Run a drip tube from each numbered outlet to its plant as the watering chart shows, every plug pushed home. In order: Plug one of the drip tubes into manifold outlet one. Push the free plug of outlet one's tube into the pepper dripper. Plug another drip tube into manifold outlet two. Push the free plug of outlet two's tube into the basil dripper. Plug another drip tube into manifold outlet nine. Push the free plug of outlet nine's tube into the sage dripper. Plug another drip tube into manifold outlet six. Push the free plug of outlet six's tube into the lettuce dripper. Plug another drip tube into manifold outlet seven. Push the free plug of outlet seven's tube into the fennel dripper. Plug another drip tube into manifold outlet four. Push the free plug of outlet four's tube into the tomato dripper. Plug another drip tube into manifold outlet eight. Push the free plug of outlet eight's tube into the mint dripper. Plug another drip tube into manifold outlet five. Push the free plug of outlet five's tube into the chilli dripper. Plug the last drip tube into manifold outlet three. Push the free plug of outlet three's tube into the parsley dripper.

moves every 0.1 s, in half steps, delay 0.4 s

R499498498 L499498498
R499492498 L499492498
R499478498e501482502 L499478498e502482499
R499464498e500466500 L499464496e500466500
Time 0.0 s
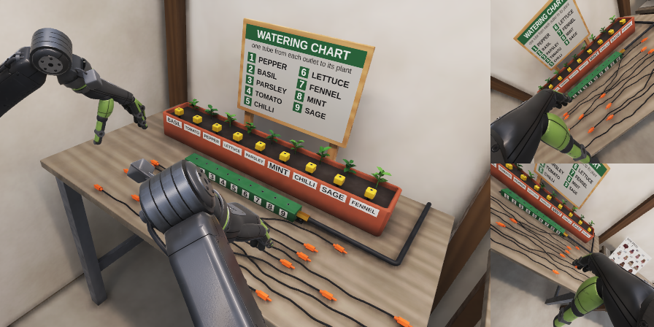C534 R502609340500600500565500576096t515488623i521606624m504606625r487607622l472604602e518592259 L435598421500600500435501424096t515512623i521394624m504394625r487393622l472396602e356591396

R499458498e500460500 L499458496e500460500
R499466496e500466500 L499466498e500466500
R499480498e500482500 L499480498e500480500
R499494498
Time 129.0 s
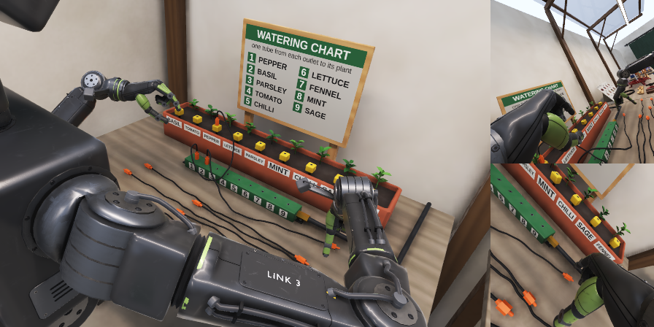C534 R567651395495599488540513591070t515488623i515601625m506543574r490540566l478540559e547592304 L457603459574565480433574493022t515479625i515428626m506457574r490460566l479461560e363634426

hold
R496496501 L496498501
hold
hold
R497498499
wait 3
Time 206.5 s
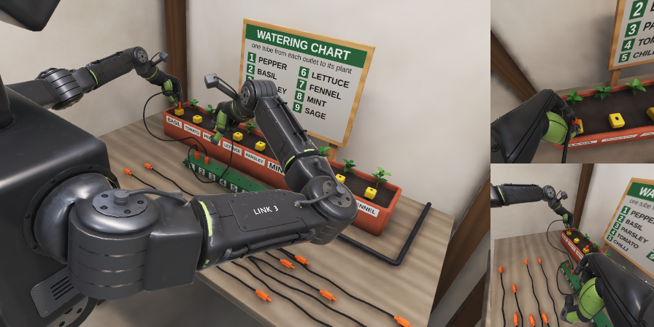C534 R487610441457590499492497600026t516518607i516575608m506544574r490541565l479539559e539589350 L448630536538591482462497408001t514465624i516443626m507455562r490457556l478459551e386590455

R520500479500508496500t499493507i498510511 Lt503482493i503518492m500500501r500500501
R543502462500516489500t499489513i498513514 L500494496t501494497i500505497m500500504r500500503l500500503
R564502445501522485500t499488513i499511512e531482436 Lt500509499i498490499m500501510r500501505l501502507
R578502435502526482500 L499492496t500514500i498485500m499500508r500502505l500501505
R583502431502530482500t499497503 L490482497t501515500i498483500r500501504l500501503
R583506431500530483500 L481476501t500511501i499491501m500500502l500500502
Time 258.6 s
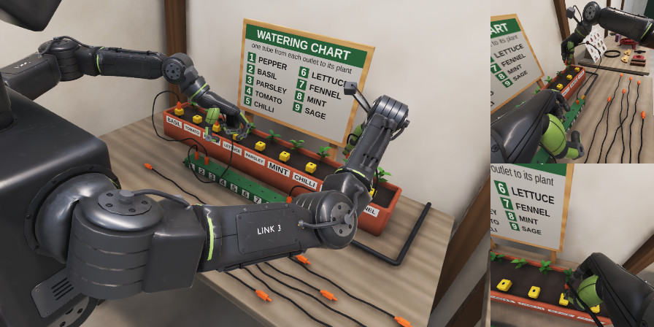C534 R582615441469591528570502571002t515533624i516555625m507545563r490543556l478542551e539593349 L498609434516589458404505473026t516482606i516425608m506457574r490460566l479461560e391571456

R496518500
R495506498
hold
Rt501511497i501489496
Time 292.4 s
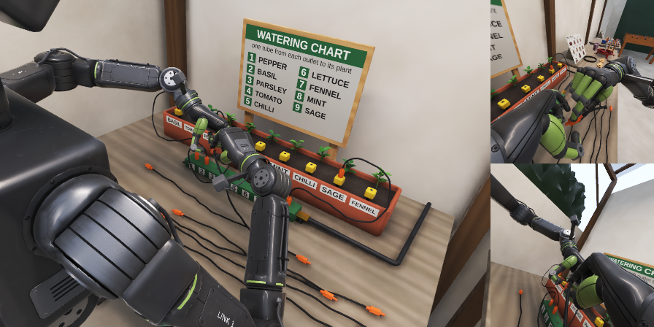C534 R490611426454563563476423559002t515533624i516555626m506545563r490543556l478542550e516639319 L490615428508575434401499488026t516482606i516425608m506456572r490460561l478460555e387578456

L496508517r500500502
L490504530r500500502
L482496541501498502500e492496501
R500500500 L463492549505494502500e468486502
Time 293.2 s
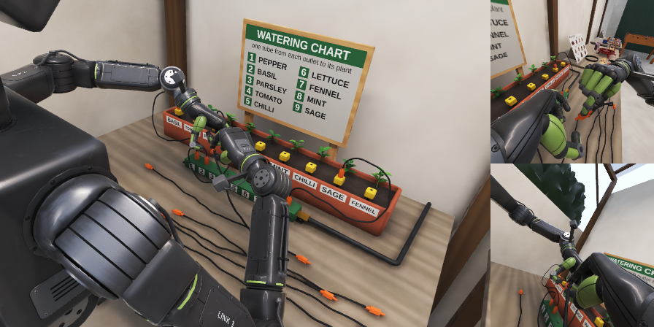C534 R491612426454563563476423559002t515533624i516555626m506545563r490543556l478542550e515639319 L487616437508575435401499486026t517482607i516425608m506456574r490460566l478461560e383578456

R537522524470518505500 L419510536512484508500
R541524527468518506500 L443508524508490505500
R541524527468518506500 L466504513506494504500
R538522530467518504500 L486500503
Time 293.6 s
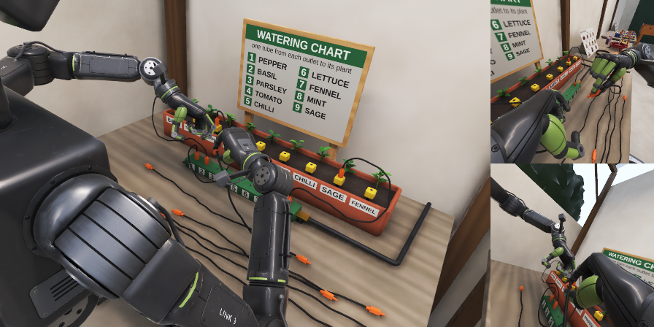C534 R494614428456568558480429568002t515533624i516555626m506545563r490543556l478542550e518636321 L469617448511582443403496475026t517482607i516425608m506456574r490460566l478461560e364575455

R536520533467518504500
R534518538468520506500
R532518539466520507500
R530518540465518505500 L499496498
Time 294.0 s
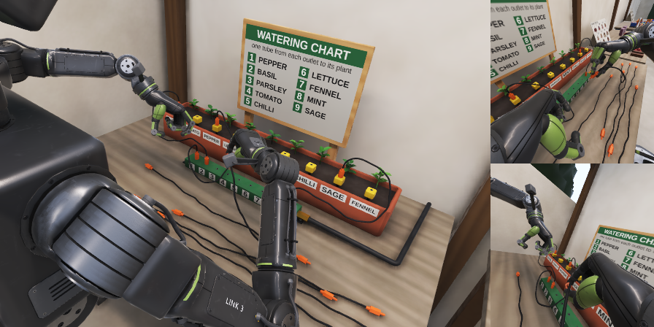C534 R503620434459579546494447585002t515533624i516555626m506545563r490543556l478542550e522632328 L458619453512585449406494467026t517482607i516425608m506456574r490460566l478461560e356574452

R531516541467518504500t504520493
R529518542469518503500
R530520540470518505500
R525524531475514503500
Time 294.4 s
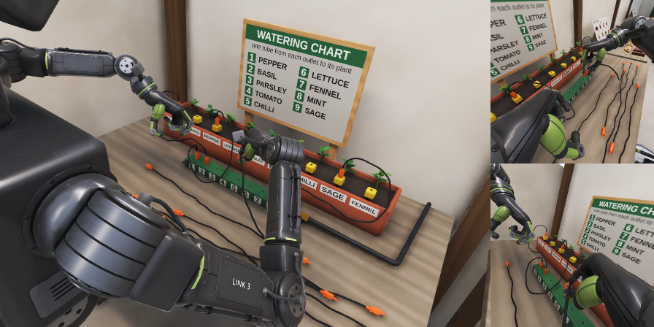C534 R510625442461587530509471595002t515533624i516555626m506545563r490543556l478542550e525625340 L458619453512585449406494468026t517482607i516425608m506456574r490460566l478461560e356574452

R517532521482510503500t502521492i504480491
R510540509490506502500
R504548500
R501550497
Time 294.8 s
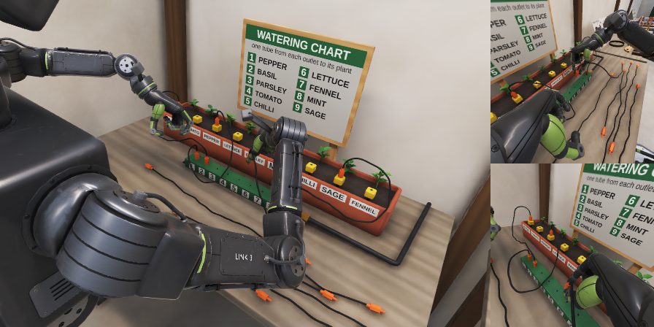C534 R517630451460590514522494597002t516533624i516555626m506545563r490543556l478542550e524617352 L458619453512585449406494468026t517482607i516425608m506456574r490460566l478461560e356574452

R499550498
R499542498
R499532498
R501518497
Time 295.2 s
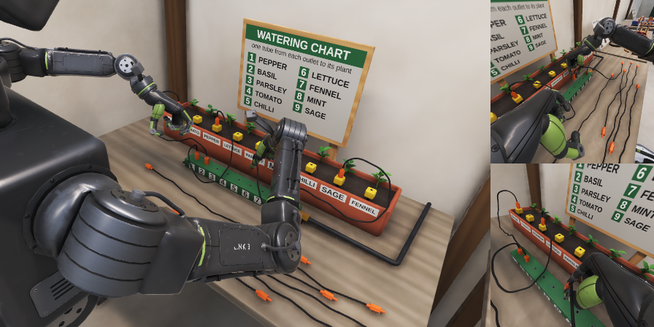C534 R519640453459591509525501597002t515533624i516555625m506545563r490543556l478542550e522619353 L458619453512585449406494468026t517482607i516425608m506456574r490460566l478461560e356574452

hold
hold
hold
hold
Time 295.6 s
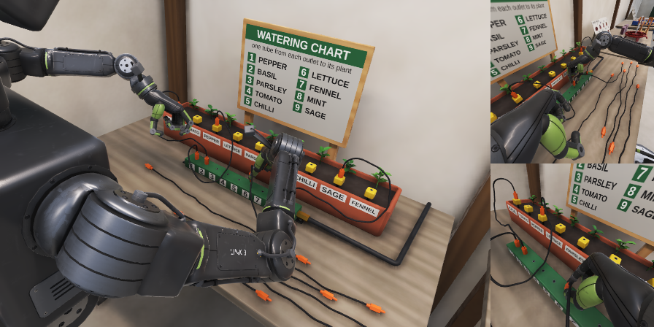C534 R519649453459591510525501597002t515533624i516555625m506545563r490543556l478542550e520622352 L458619453512585449406494468026t517482607i516425608m506456574r490460566l478461560e356574452

hold
R500496496 L503498497
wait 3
R501500497496500500500
R503502497491500499500
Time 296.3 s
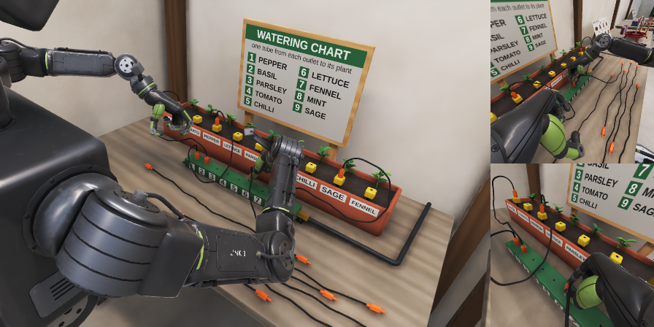C534 R519649453460591510525501597002t515533624i516555626m506545563r490543556l478542550e520622352 L458619453512585449406494468026t517482607i516425608m506456574r490460566l478461560e357574452

R501504497494500500500
R500508496494500500500
R500510496
R499510498
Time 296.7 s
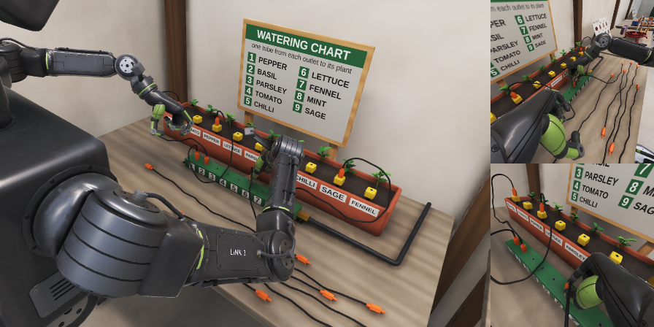C534 R519650453460591507525504597002t515533624i516555626m506545563r490543556l478542550e521621353 L458619453512585449406494468026t517482607i516425608m506456574r490460566l478461560e357574453

R499510496
hold
R500506496
hold
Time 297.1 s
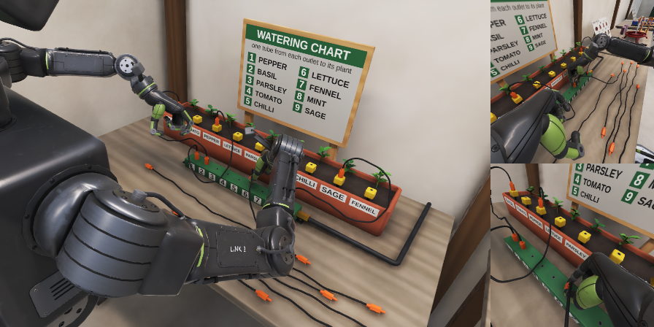C534 R519651453460591505525506597002t515533624i516555625m506545563r490543556l478542550e520620354 L458619453512585449406494468026t517482607i516425608m506456574r490460566l478461560e357574453

R500506496
hold
hold
hold
